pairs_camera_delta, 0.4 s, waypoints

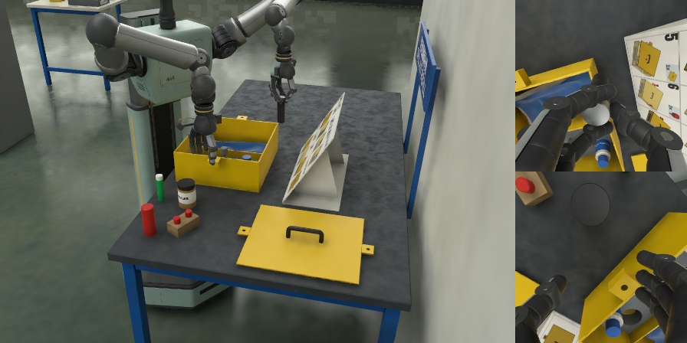R -170 -58 1606, -2 87 50, -50 -44 75, 77, tips 0 -48 145, 23 47 147, 0 47 147, -23 47 146. L 94 -281 1867, -1 88 48, 83 28 -48, 24, tips 0 17 144, 23 6 142, 0 -25 147, -23 8 142. Base. Camera 912, 1 -87 -49

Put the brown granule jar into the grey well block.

R: position x=-50 y=+31 z=-23 rotation rx=+0.0 ry=+0.6 rz=+0.5 grip=+1 thumb thumb_x=+0 thumb_y=+0 thumb_z=+0 index index_x=+0 index_y=+1 index_z=+0 middle middle_x=+0 middle_y=+0 middle_z=+0 ring ring_x=+0 ring_y=+0 ring_z=+0 | L: position x=+0 y=+0 z=+0 grip=-15 thumb thumb_x=+0 thumb_y=-12 thumb_z=-5 index index_x=+0 index_y=+0 index_z=+0 middle middle_x=+0 middle_y=+21 middle_z=-8 ring ring_x=+0 ring_y=+0 ring_z=+0 | base forward=+0 left=+0 turn_left=+0.0
